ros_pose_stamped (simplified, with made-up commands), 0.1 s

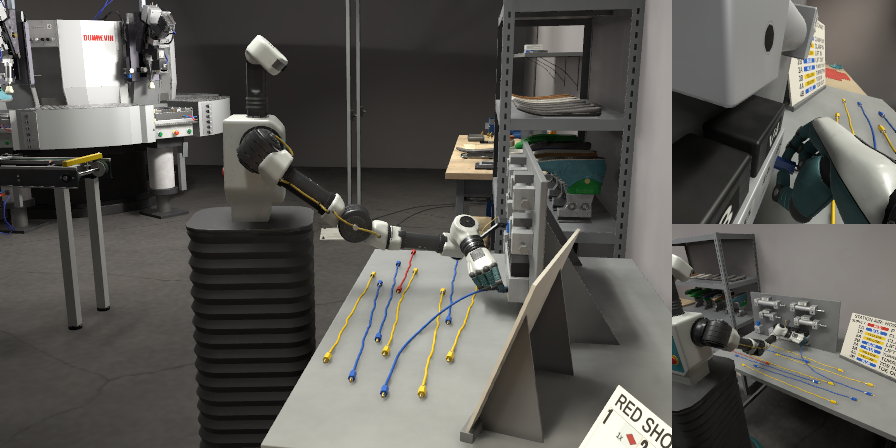R 658 -373 55, 43 -31 -85, -21 -95 25, 3, tips 16 34 106, 18 59 109, 6 45 62, -10 44 56, -22 42 51. Base. Camera 204 -2121 651, 1 97 -22, 100 -2 -1
pose: {position: {x: 0.6580, y: -0.3726, z: 0.0548}, orientation: {x: 0.958, y: -0.072, z: 0.236, w: 0.146}}
gripper: {position: 0.0032}
thumb: {thumb_x: 0.0163, thumb_y: 0.0339, thumb_z: 0.1061}
index: {index_x: 0.0182, index_y: 0.0592, index_z: 0.1088}
middle: {middle_x: 0.0063, middle_y: 0.0451, middle_z: 0.0624}
ring: {ring_x: -0.0098, ring_y: 0.0436, ring_z: 0.0558}
little: {little_x: -0.0218, little_y: 0.0417, little_z: 0.0509}
base: {forward: 0.0000, left: 0.0000, turn_left: 0.000}

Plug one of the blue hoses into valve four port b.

pose: {position: {x: 0.6577, y: -0.3732, z: 0.0539}, orientation: {x: 0.958, y: -0.072, z: 0.236, w: 0.146}}
gripper: {position: 0.0110}
thumb: {thumb_x: 0.0164, thumb_y: 0.0273, thumb_z: 0.1061}
index: {index_x: 0.0178, index_y: 0.0661, index_z: 0.1078}
middle: {middle_x: 0.0062, middle_y: 0.0446, middle_z: 0.0648}
ring: {ring_x: -0.0099, ring_y: 0.0432, ring_z: 0.0566}
little: {little_x: -0.0216, little_y: 0.0407, little_z: 0.0530}
base: {forward: -0.0001, left: 0.0000, turn_left: 0.000}
